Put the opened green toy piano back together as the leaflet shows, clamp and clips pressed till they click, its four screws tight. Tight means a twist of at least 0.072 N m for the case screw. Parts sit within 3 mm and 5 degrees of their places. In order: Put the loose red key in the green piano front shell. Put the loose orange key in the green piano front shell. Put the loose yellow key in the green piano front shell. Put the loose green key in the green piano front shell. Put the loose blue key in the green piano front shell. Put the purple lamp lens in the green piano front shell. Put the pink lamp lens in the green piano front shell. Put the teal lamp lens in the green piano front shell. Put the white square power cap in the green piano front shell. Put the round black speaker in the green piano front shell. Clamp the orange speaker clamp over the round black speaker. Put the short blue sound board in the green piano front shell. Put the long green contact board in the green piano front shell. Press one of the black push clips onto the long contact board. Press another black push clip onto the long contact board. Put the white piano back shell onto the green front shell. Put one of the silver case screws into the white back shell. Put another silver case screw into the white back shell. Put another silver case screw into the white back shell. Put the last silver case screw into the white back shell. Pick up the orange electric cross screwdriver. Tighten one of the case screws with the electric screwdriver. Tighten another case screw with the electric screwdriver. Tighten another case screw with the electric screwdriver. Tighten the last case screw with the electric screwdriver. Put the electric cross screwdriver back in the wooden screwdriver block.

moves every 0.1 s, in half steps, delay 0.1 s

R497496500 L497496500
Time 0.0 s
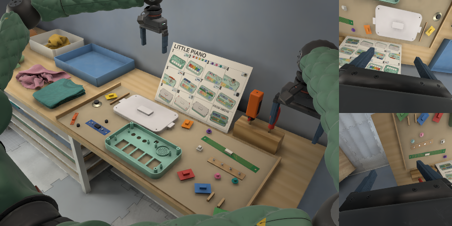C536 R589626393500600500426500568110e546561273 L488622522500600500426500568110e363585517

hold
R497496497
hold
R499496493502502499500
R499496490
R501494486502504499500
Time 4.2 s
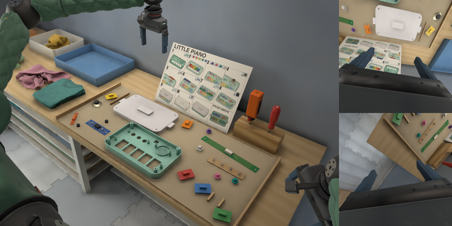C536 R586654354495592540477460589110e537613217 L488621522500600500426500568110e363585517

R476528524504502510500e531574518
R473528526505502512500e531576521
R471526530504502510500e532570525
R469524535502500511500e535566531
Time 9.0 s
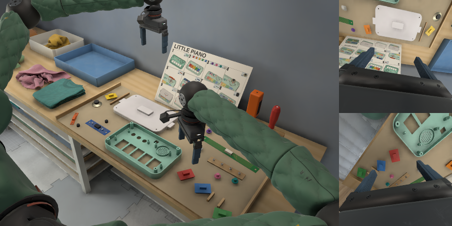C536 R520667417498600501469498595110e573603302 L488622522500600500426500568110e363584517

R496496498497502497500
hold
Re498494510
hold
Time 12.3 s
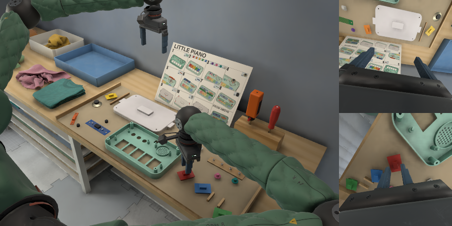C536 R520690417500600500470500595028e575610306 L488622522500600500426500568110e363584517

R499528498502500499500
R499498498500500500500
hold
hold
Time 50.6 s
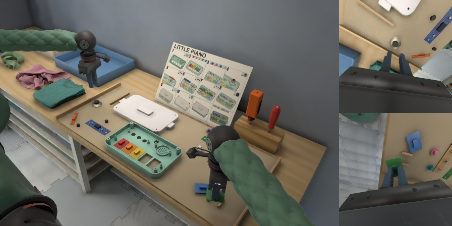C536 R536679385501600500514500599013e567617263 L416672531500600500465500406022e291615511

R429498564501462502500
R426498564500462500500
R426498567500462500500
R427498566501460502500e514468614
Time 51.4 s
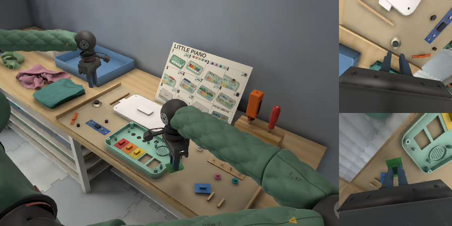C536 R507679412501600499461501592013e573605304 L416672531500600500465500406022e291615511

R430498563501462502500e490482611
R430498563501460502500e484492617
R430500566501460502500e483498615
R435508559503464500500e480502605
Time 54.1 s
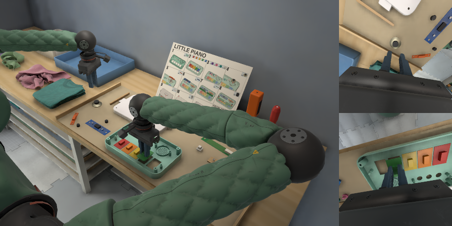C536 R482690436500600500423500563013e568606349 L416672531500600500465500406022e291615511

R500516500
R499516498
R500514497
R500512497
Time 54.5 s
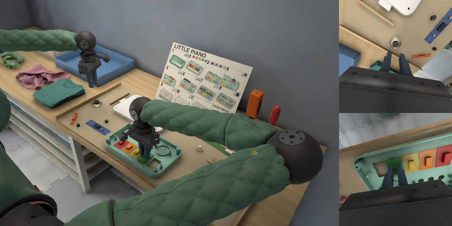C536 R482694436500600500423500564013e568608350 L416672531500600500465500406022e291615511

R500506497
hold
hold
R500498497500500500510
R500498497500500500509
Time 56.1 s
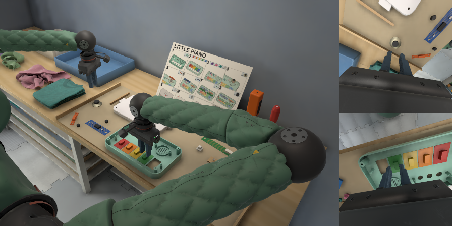C536 R483688435500600500424500565022e568605348 L416672531500600500465500406022e291615511

R555464460500528500500
R564484455500532500500e517502422
R567494452500534500503e514506422
R570496450500536500500e512510419
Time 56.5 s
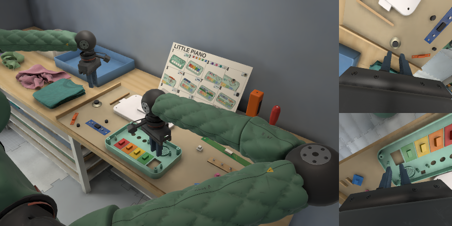C536 R495681427500600500439500579022e571602332 L416672530500600500465500406022e291615511

R570498450500538500500e512516416
R570498450500536500500e507518420
R569498451500536500500e504518422
R569498451500536500500e501518422
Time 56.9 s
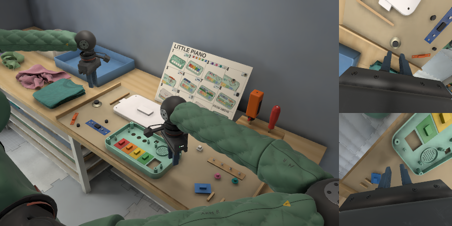C536 R510681417500600500463500593025e573604312 L416672531500600500465500406022e291615511

R570498450499536498500
R569498451499536498503
R566500454500534500500
R560508459500530500500
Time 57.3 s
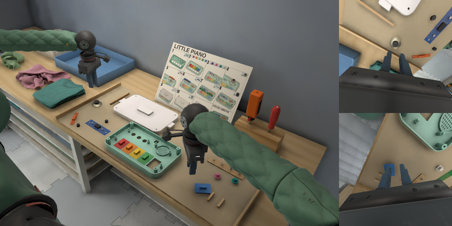C536 R525681407500600500490500599025e573609294 L416672531500600500465500406022e291615511

R546516468500524500500e496516461
R527522479499514498500
R511522491500506497500
R502514496
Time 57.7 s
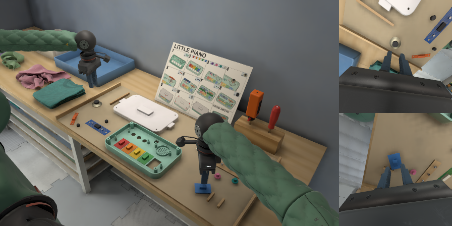C536 R533685401500600500504500600028e572612283 L416672530500600500465500406022e291615511

hold
hold
hold
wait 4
R500498500
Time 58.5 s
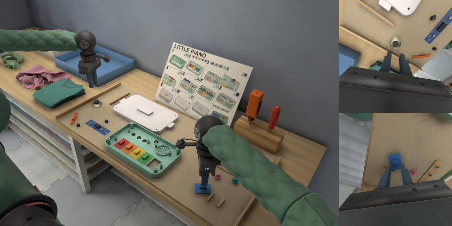C536 R533687401501600500505500600028e572613282 L416672531500600500465500406022e291615511

hold
R499500498
hold
hold
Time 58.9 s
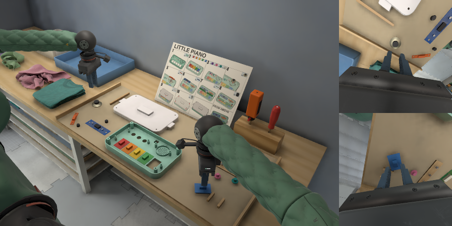C536 R533687401501600500505500600028e572613283 L416672531500600500465500406022e291615511

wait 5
R500510497
R500522497
R500532497
R499532498
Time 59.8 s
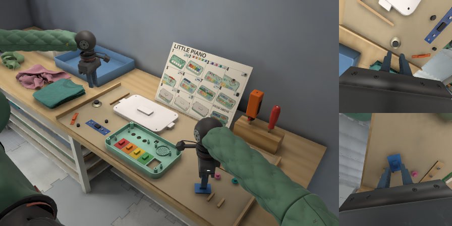C536 R533689401501600500505500600028e573615283 L416672531500600500465500406022e291615511

R499528498
R500518497
R500508497
hold
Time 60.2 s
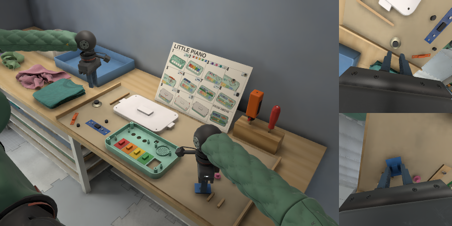C536 R533696401501600500505500600028e573617284 L416672531500600500465500406022e291615511

hold
R499498498501500502472
hold
R500498497
hold
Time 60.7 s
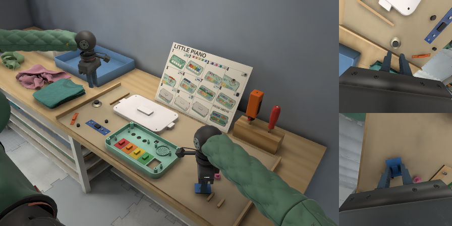C536 R533696401500600500505500600028e573618284 L416672531500600500465500406022e291615511

hold
hold
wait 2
R500480497e498486510
R499462498
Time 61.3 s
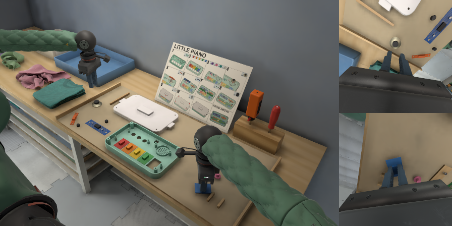C536 R533696401500600500505500600013e573618283 L416672531500600500465500406022e291615511

R494440502500498500500
R487428506500492500500
R472436516500482500500
R454456526500472500500
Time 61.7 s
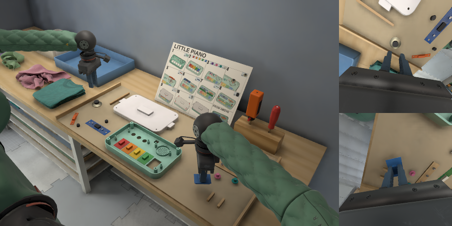C536 R531683402500600501500499600013e572613283 L416672531500600500465500406022e291615511

R444478536500466500500e505470570
R439492539500462500500
R438496538500462500500
R439498537500462500500
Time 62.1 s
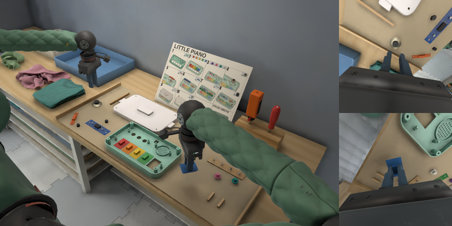C536 R519679411500600500475500597013e573606296 L416672531500600500465500406022e291615511

R438498538500462500500
R438498538500462500500e498488584
R438498538501462502500e494488585
R439498537501462502500
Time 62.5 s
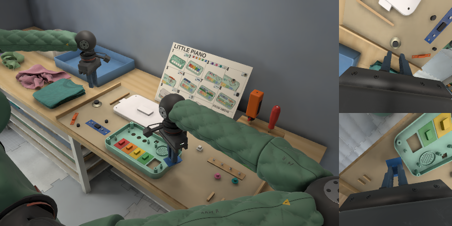C536 R506679419501600500448500585013e573604313 L416672531500600500465500406022e291615511

R441502535501462502500
R442510534500464500500
R454530526500472500500
R469546519500482500500e497522555
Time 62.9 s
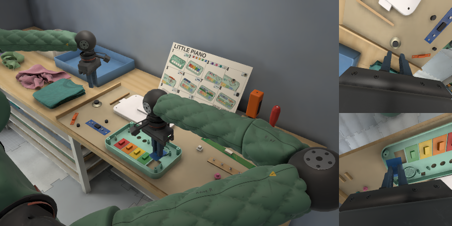C536 R493681427500600500427500568013e571602330 L416672531500600500465500406022e291615511

R485546507501490502500e497524537
R494532500
R500516497
hold
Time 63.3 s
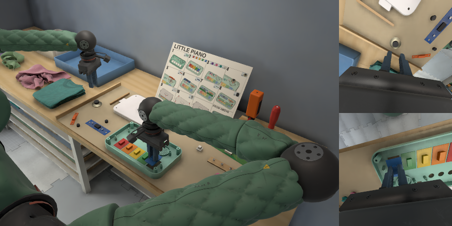C536 R490690429500600500423500563013e571606337 L416672531500600500465500406022e291615511

R500498497
hold
hold
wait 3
R500504497
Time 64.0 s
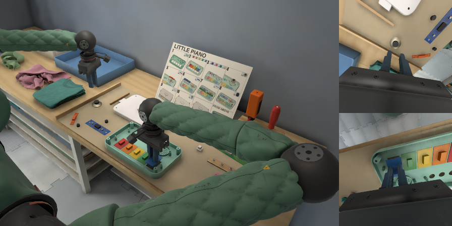C536 R490690429500600500423500563013e571607337 L416672531500600500465500406022e291615511

R500512497
R500516497
R502514499
R500512497
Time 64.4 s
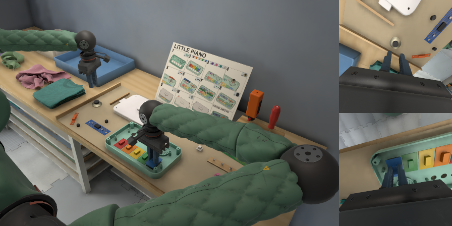C536 R490693429500600500423500563013e572608338 L416672531500600500465500406022e291615511

R499512498
R499506498
hold
hold
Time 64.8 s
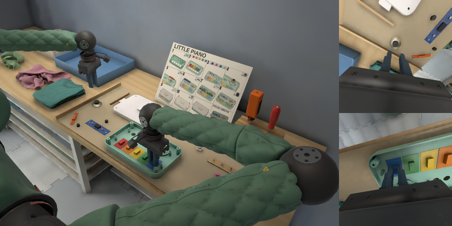C536 R490695429500600500423500563013e572610338 L416672531500600500465500406022e291615511

R500498497500500500510
R500498497500500500509
hold
hold
hold
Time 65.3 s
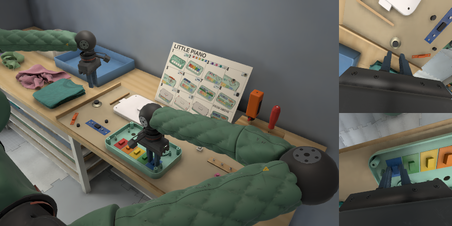C536 R490696429500600500423500563022e572610338 L416672531500600500465500406022e291615511

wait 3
R500484497
R502466499
R507446505e493474498
R516436513500498500500
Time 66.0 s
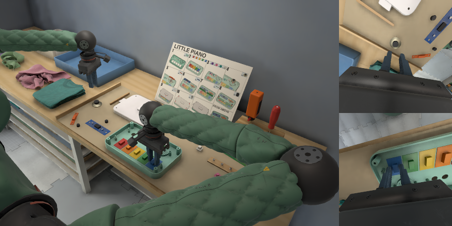C536 R490692429500600500423500563022e572608337 L416672531500600500465500406022e291615511

R538446528500496500500
R558464545500492500500
R574482558500490500500e499506511
R578494562500490500500e499512520
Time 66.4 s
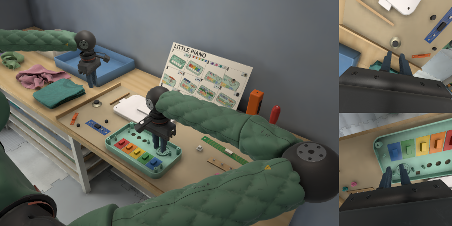C536 R498682436500600500421500561022e571604336 L416672531500600500465500406022e291615511

R579498564502490499500e500516521
R579498564502490499500e498518528
R579498564502490499500e496516532
R579498564502488499500e496520538
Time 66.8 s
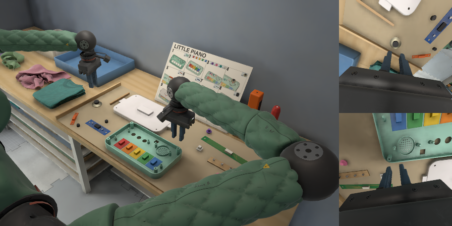C536 R515681450500600500416500555022e571606338 L416672531500600500465500406022e291615511

R580498565502488499500e494518542
R580498565502490499503e493516543
R579498564502490499500e491518548
R576498564502490499500e489520552
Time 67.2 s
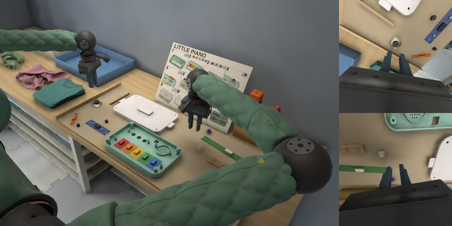C536 R532681464500600500412500548022e570609345 L416672531500600500465500406022e291615511

R566506554502492499500e491524548
R550516539502494499500e493526541
R530524522e495524531
R511524506
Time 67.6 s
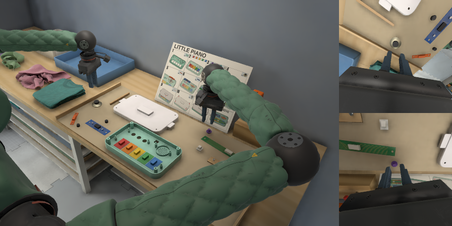C536 R546683476500600500409500542025e568612352 L416672531500600500465500406022e291615511

R502512499
R500500497500500500500
hold
R499498498
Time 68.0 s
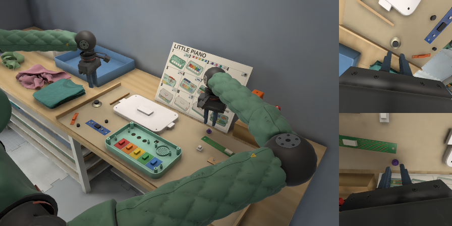C536 R548687478500600500409500542025e568614353 L416672531500600500465500406022e291615511

hold
hold
hold
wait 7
R500510497
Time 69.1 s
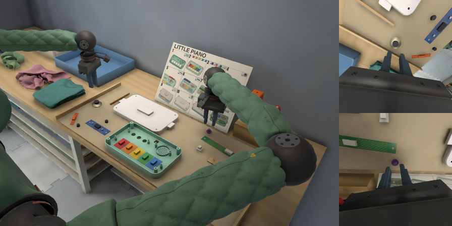C536 R548687478500600500409500542025e568614354 L416672531500600500465500406022e291615511

R503524497
R503534497
R502534499
R500526497
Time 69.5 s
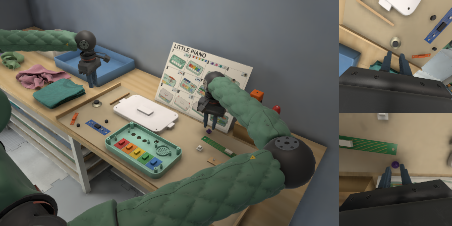C536 R548693478500600500409500542025e569617354 L416672531500600500465500406022e291615511

R500518497e498514513
Re496506514
hold
hold
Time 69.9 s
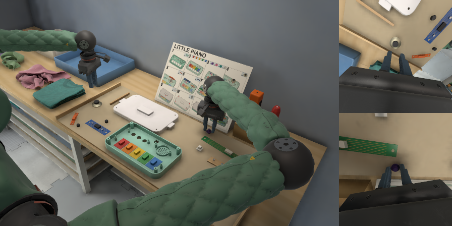C536 R548696478500600500409500542025e569618354 L416672531500600500465500406022e291615511

R500498497500498500475
hold
hold
hold
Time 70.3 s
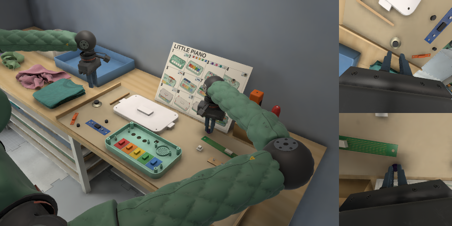C536 R548697478500600500409500541011e569618355 L416672531500600500465500406022e291615511

hold
hold
R500480497
R499462496
R495440497
